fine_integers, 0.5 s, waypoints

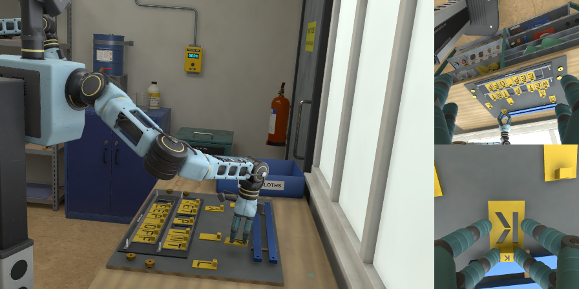R 286 -600 65, -3 10 -99, 97 25 0, 30, tips 19 -23 131, 19 23 131, -19 14 129, -19 -13 129. L 302 139 445, -1 -34 -94, 100 0 -1, 112, tips 19 66 131, 19 -66 131, -19 -66 131, -19 66 131. Base. Camera -900 -1044 652, 88 41 -23, 43 -90 7
28581,-59971,6525,-18690,-24204,-996,3007,1857,-2329,13093,1857,2298,13122,-1857,1376,12936,-1857,-1349,12926,30171,13885,44455,20382,20319,-3654,11170,1856,6610,13104,1857,-6606,13105,-1857,-6606,13105,-1857,6614,13101,0,0,0

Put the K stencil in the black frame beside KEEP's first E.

28621,-59937,9488,-18665,-24176,-989,3057,1857,-2356,13135,1857,2335,13130,-1857,147,12453,-1857,-127,12443,30175,13922,44453,20379,20321,-3671,11170,1856,6610,13105,1857,-6606,13105,-1857,-6606,13105,-1857,6614,13101,13,7,0
